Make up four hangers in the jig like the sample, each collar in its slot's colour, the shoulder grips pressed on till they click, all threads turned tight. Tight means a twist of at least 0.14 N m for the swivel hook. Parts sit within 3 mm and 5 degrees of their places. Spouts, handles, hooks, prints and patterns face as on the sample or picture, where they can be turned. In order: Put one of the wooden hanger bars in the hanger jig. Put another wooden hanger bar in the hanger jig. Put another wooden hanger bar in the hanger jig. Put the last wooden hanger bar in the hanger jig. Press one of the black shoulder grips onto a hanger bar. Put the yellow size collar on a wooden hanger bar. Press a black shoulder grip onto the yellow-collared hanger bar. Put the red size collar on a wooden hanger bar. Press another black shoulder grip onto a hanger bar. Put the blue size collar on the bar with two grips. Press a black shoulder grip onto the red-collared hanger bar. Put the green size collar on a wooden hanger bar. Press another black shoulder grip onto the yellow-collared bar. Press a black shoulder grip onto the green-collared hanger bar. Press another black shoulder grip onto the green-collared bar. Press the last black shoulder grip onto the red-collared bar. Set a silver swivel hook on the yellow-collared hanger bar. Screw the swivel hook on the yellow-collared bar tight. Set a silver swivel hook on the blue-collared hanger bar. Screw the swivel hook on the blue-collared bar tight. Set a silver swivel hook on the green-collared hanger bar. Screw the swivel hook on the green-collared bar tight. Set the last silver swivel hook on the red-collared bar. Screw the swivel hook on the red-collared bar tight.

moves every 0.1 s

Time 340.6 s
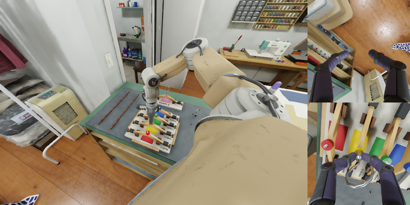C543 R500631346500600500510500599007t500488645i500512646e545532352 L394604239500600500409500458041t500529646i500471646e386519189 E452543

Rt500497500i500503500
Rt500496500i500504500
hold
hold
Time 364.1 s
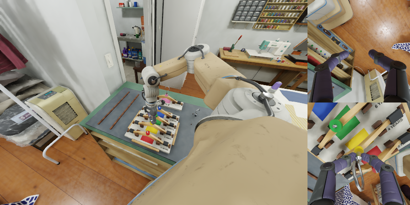C543 R500630346500600500544500410006t500488645i500510645e547537352 L394604239500600500409500458041t500529646i500471646e386519189 E452543

hold
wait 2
R500500498
R500501498
R501502499
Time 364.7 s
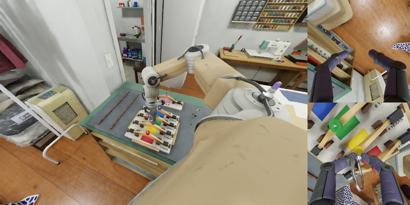C543 R500631346500600500544500410006t500488645i500510645e547537352 L394604239500600500409500458041t500529646i500471646e386519189 E452543

R500502499
hold
Rt500530481i500458469
hold
hold
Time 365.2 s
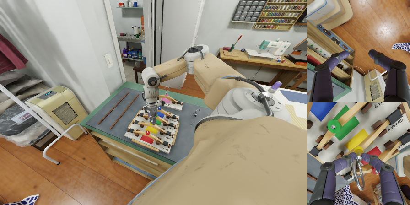C543 R500631346500600500544500410005t500489645i500511645e546538352 L394604240500600500409500458041t500529646i500471646e386519190 E452543

R499499499501516500500e497498500 Le500500501
R499499499501534500500
R499499500500547501500
R499499500500554501500
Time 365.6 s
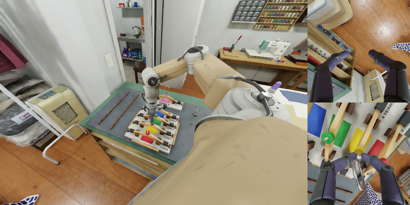C543 R500631346500600500496500400005t500489645i500511645e547538353 L394604240500600500409500458041t500529646i500471646e386519190 E452543

R500499500500557500500
R499499499500556500500e498502500
R500499499501557500500
R500499499501558500500
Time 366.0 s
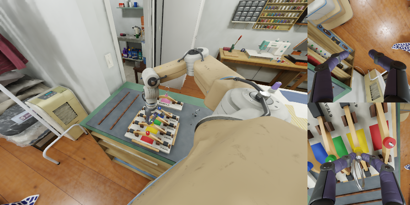C543 R500632346500600500427500432005t500488645i500510645e547540352 L394604240500600500409500458041t500529646i500471646e386519190 E452543

R500499499500558500500e497500501
R500499499500558501500
R500499499501556500500e497498500
R500499499500557500500
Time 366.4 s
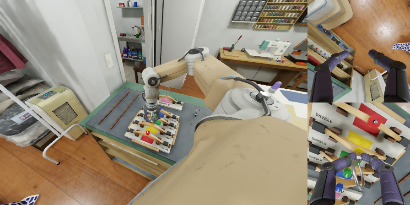C543 R500631346500600500400500506005t500488645i500510645e547539352 L394604240500600500409500458041t500529646i500471646e386519189 E452543

R500499499500557500500
R500499499500555500500e498498500
R500499499500551500500
R500499499500543500500
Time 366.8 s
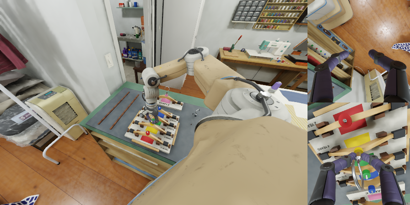C543 R500632346500600500431500573005t500488645i500510645e547539352 L394604240500600500409500458041t500529646i500471646e386519189 E452543

R500499499500526500500
R500499499501510500500
hold
hold
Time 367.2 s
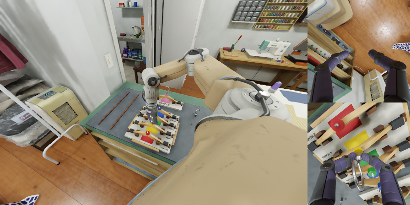C543 R500632346500600501444500583005t500488645i500510645e547540352 L394604240500600500409500458041t500529646i500471646e386519190 E452543

R500498498t500524487i500466479
Rt500508497i500487495
R500497499t500499500i500501500
R500496499500497500500t500497500i500503500
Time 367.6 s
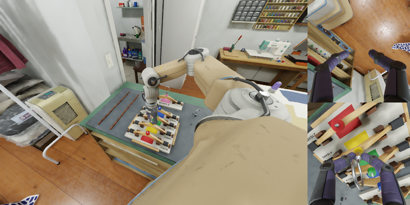C543 R500631346500600501443500582010t500486645i500512646e547540352 L394604239500600500409500458041t500529646i500471646e386519189 E452543

R500497498500483500500t500497499i500504499
R501498498500466500500e497495501
R501498498500452500500i500501500
R501498499500446500500t500499501i500502501
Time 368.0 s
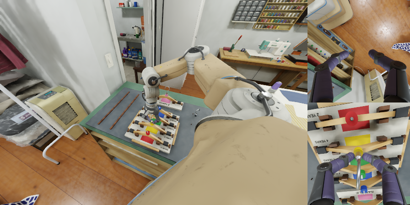C543 R500631346500600501410500543015t500483645i500515645e547538352 L394604239500600500409500458041t500529646i500471646e386519189 E452543

R500499499500443500500t500499501i500503501
R501499499500443500500t500498501e496495499
R501499499500443499500 Le501498502
R501498499500443499500
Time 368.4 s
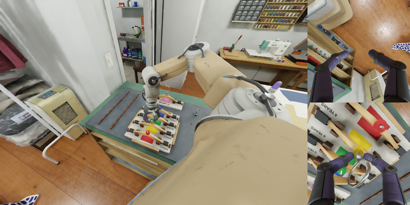C543 R500630346500600500407500464019t500482646i500517646e547536352 L394603239500600500409500458041t500529646i500471646e386519189 E452543

R500498499500443500500
R501499498500443500500i500501500
R501498499500443500500
R500498499500442500500
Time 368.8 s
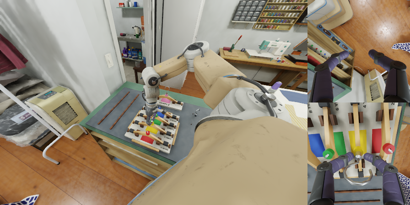C543 R500631346500600500461500408020t500481646i500518646e546535352 L394604239500600500409500458041t500529646i500471646e387518189 E452543

R500498499500442500500e494495499
R500499498500442500500
R501499498500442500500
R501498499500443500500
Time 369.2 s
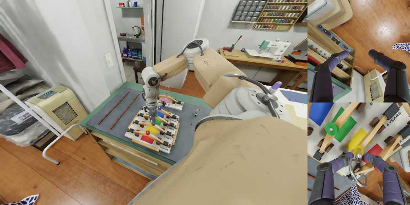C543 R500630346500600500541500409020t500481646i500518646e545533352 L394603239500600500409500458041t500529646i500471646e387518189 E452543

R501498499500443500500
R500499499500442500500
R500499499501443500500
R500498499501442500500
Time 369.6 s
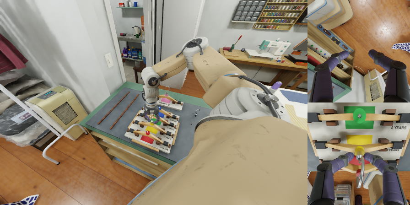C543 R500630346500600500595500469020t500481646i500518646e545532352 L394603239500600500409500458041t500529646i500471646e387518189 E452543

R501498499500443500500e502504501
R501499498499444500500
R501499499500449500500
R501499499500456500500
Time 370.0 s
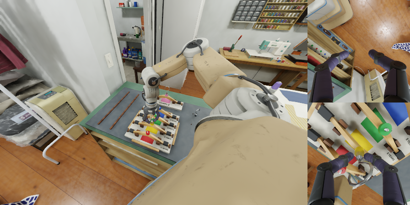C543 R500631346500600500590500543020t500481646i500518646e545532352 L394603239500600500409500458041t500529646i500471646e386518189 E452543

R501498499500473500500
R500498498
hold
hold
R501499500t500504500i500496500
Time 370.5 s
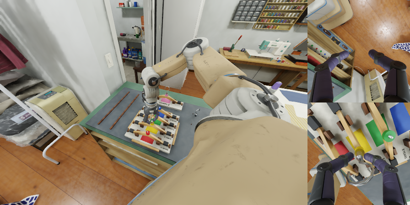C543 R500630346500600500582500557020t500481646i500518646e545532352 L394604239500600500409500458041t500529646i500471646e387518189 E452543

R502499501500499501500
R502499500t500504500i500496500
R502500499t500504500i500496500
Rt500504500i500496500
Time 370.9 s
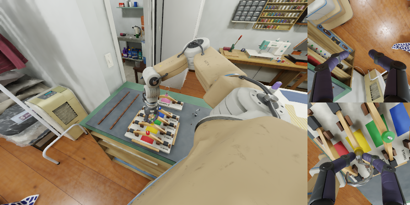C543 R500631346499600500582501557011t500486646i500514646e546532352 L394603239500600500409500458041t500529646i500471646e386518189 E452543

Rt500499500i500499500
Rt500511495i500483492
R501500499500503500500t500524487i500467480
R500499499500517500500t500532479i500457468
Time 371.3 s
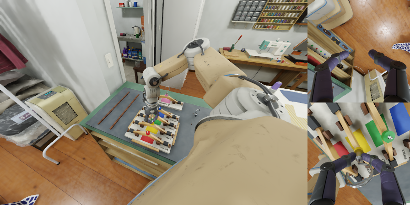C543 R500631346500600500583500556007t500488645i500511645e546532352 L394604239500600500409500458041t500529646i500471646e387518189 E452543

R500498499500534500500t500531480i500458469
R501499499500546500500t500530481e498501500
R501499499500553500500
R500498499500556500500
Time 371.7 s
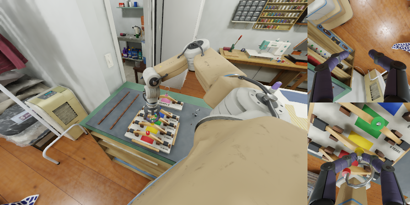C543 R500631346500600500600500501006t500489644i500512645e546533352 L394604239500600500409500458041t500529646i500471646e386518189 E452543

R500498499500558500500
R501498499500557500500
R501499499500557500500
R501499499500556500500e499503500
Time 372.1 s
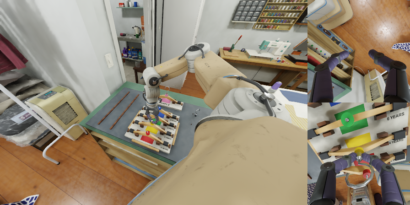C543 R501631346500600500569500428006t500489644i500512645e547536352 L394604239500600500409500458041t500529646i500471646e387518189 E452543

R500498499500557500500
R500498499500557500500
R501499498500558500500
R501499499500557500500
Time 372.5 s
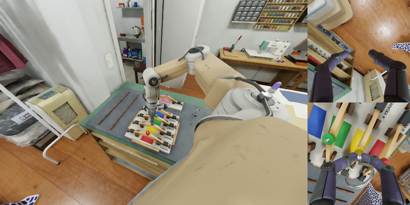C543 R500632346500600500495500400006t500489644i500512645e548538352 L394604239500600500409500458041t500529646i500471646e386519189 E452543

R501498499500557500500e499503501
R500498499500557500500
R501498498500557500500
R501498499500558500500
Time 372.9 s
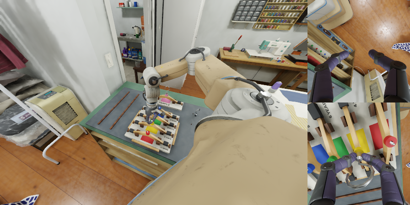C543 R501631346500600500424500435006t500489644i500512645e549539352 L394603239500600500409500458041t500529646i500471646e387518189 E452543

R501499499500557500500e496500501
R500499499500556500500e494495501
R500498498500557500500
R500498498500557500500
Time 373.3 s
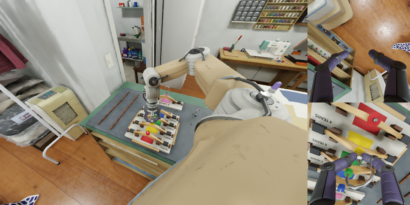C543 R501632346500600500400500510006t500489644i500512645e548539352 L394604239500600500409500458041t500529646i500471646e386518189 E452543

R501498498500557500500
R501498499500551500500e496501501
R501499498500544500500
R500498498500527500500
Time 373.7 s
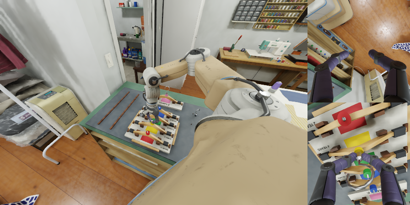C543 R501631346500600500432500574006t500489644i500512645e549540352 L394603239500600500409500458041t500529646i500471646e386518189 E452543

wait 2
R501499499500500500500
Rt500523488i500466479
R500498499t500508497i500487495
Rt500499500i500501500
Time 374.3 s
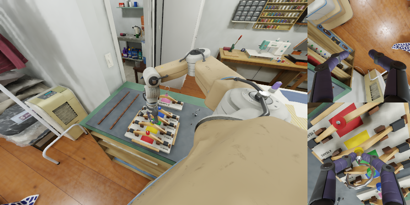C543 R501631346500600500440500580007t500488645i500512646e549540352 L394603239500600500409500458041t500529646i500471646e387518189 E452543

Rt500497500i500503500
Rt500497499i500503499
Ri500502500
hold
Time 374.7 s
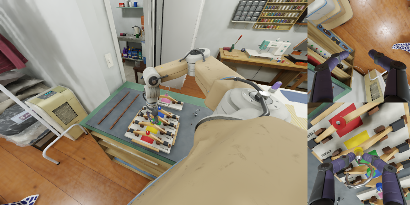C543 R500631346500600500440500580014t500485644i500515645e549540352 L394603239500600500409500458041t500529646i500471646e387518189 E452543

Rt500499501
R501498498t500498501i500502501
Rt500497501i500502501
R501497499500497500500i500502501
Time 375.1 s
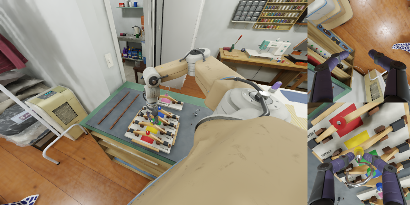C543 R501631346500600500439500580018t500482645i500517646e549540352 L394603239500600500409500458041t500529646i500471646e387518189 E452543

R501498499500483500500
R500498499500467500500i500501500
R500498499500454500500
R500498499500446500500e495495501
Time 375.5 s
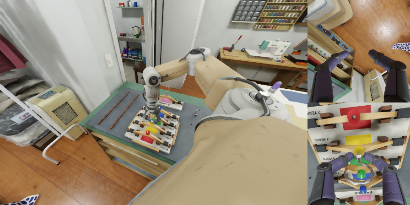C543 R501631346500600500408500540020t500482645i500518647e549540352 L394603239500600500409500458041t500529646i500471646e387518189 E452543

R500499499501442500500
R501499498501443500500
R501498498500443500500
R501498499500443500500e496495499
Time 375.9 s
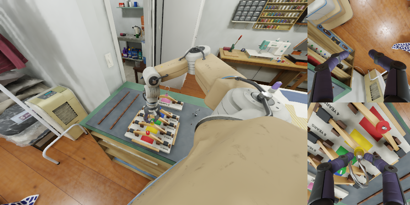C543 R501631346500600500408500461020t500482645i500518647e548538352 L394603239500600500409500458041t500529646i500471646e387518189 E452543

R500499499500443500500
R501499499500442500500
R501499499500443500500
R501498499500443500500e496493500
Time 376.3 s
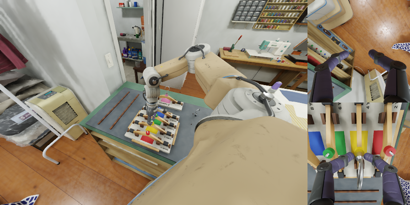C543 R501631346500600500467500406020t500482645i500518647e548537352 L394604239500600500409500458041t500529646i500471646e387518189 E452543

R500498498501444500500
R500498498501443500500
R500499499500443500500
R501498499500443500500
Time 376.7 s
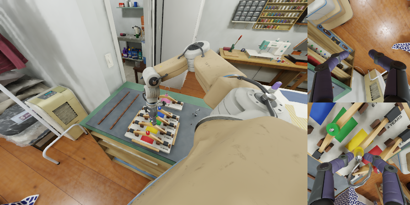C543 R500631346500600500545500411020t500482646i500518647e547535352 L394604239500600500409500458041t500529646i500471646e387518189 E452543

R501498499500443500500e494494499
R501499499500442500500
R500499499500443500500
R500499498500443501500
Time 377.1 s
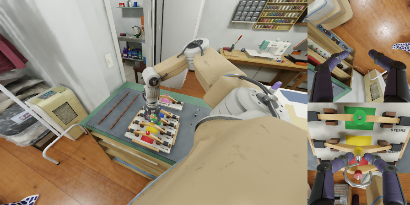C543 R501631346500600500596500472020t500482646i500518647e546532352 L394604239500600500409500458041t500529646i500471646e387518189 E452543

R500498499500442501500e499500500
R501498499501443500500
R501498499501448500500
R501498499500457500500
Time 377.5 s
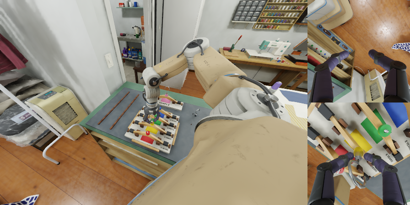C543 R501631346500600500588500547020t500482645i500518647e546532352 L394604239500600500409500458041t500529646i500471646e387518189 E452543

R501498499500473500500
R500499499500490500500
R500499498e498505500
R501499498500500500500
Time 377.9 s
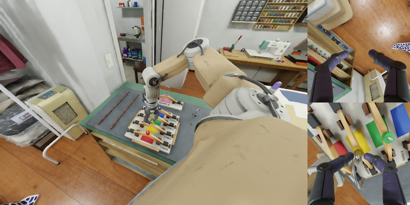C543 R501631346500600500580500560020t500482646i500518647e546532352 L394604239500600500409500458041t500529646i500471646e387518189 E452543

hold
R500498499t500504500i500495500
R500498499500499500500
R500498499500498500500t500504500i500495500
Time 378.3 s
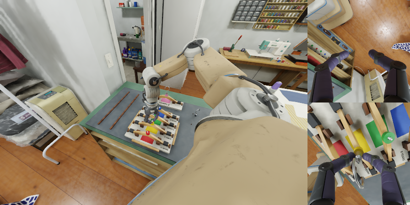C543 R501631346500600500579500561013t500485646i500514647e546532352 L394603239500600500409500458041t500529646i500471646e387518189 E452543

Rt500504500i500495500
R501499499t500501500i500495500
Rt500505498i500490496
R501500499t500518491i500473485
Rt500529482i500460471
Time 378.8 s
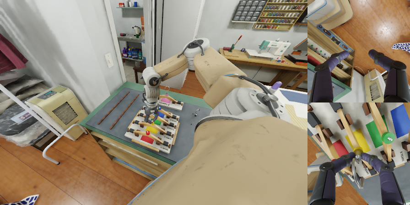C543 R501631346500600500579500562007t500487645i500511646e546533352 L394603239500600500409500458041t500529646i500471646e387518189 E452543

R500499499500503500500t500532480i500458468
R500498498500517500500i500458468
R501498498500533500500
R501499498500547500500
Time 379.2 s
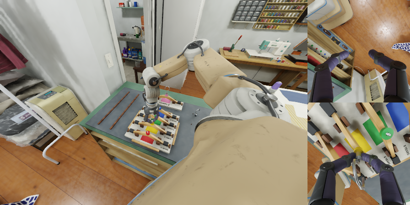C543 R501631346500600500591500542006t500488644i500510645e546533352 L394603239500600500409500458041t500529646i500471646e387518189 E452543

R500499499500554500500
R500498499500557500500e499503500
R501498499501557500500
R501498499501557500500
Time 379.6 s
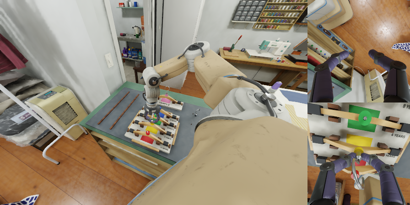C543 R501631346500600500594500466006t500488644i500510645e547535352 L394603239500600500409500458041t500529646i500471646e387518189 E452543

R501499499500558500500
R500499499500558501500
R501499499500558500500e500503501
R501498499500558500500
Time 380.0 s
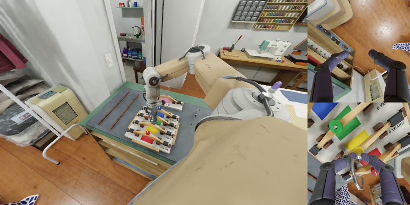C543 R501631346500600500539500408006t500488644i500510645e548537352 L394603239500600500409500458041t500529646i500471646e387518189 E452543

R501498499500559500500
R501498499500558500500
R501499499500557500500e499502500
R500499499501558500500
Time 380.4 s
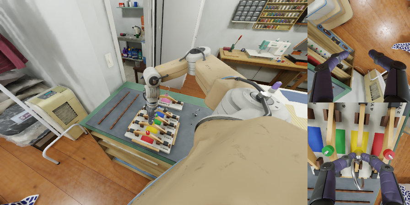C543 R501631346500600499458499409006t500488644i500510645e549539352 L394604239500600500409500458041t500529646i500471646e387518189 E452543

R501498499501557500500
R501498499500558500500e497501501
R501498499500559500500e496497501
R501499499500557500500
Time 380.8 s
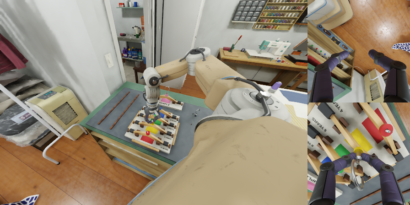C543 R501631346500600500405500468006t500488644i500510645e549539352 L394604239500600500409500458041t500529646i500471646e387518189 E452543

R501498499500558500500
R501498499500559500500e499503500
R501499498500558500500
R500499498500553500500
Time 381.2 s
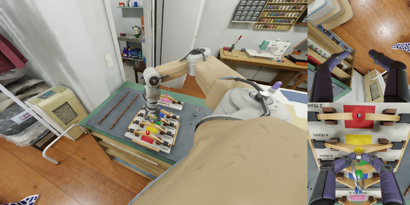C543 R501631346500600500413499548006t500488644i500510645e549540352 L394603239500600500409500458041t500529646i500471646e387518189 E452543

R500498498500543500500
R501498498500526500500
R501498499500511500500
hold
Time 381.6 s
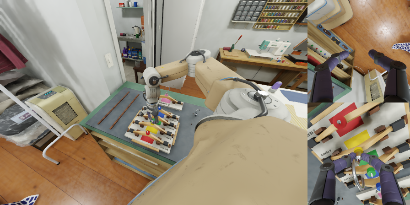C543 R501631346500600500439499580006t500488644i500510645e550541352 L394603239500600500409500458041t500529646i500471646e387518189 E452543

hold
Rt500524487i500466478
R500498498t500508497i500487495
Rt500499500i500501500
Rt500497500i500503500
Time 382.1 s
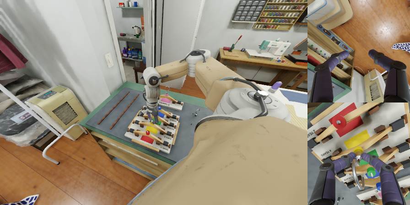C543 R501631346500600500440500580010t500486645i500512646e549541352 L394603239500600500409500458041t500529646i500471646e387518189 E452543

R501498499t500497500i500503500
hold
hold
Ri500503500
Rt500499500i500503500
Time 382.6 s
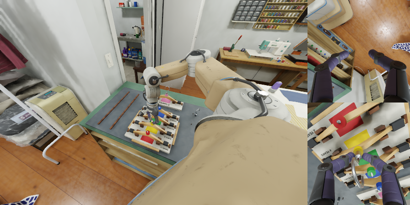C543 R501631346500600500439500580015t500484645i500515646e549541352 L394603239500600500409500458041t500529646i500471646e387518189 E452543

R500498498t500498500i500503500
R500497498500497500500t500498501e497495500
R500497499500483500500e494489501
R500498499500466500500t500499501
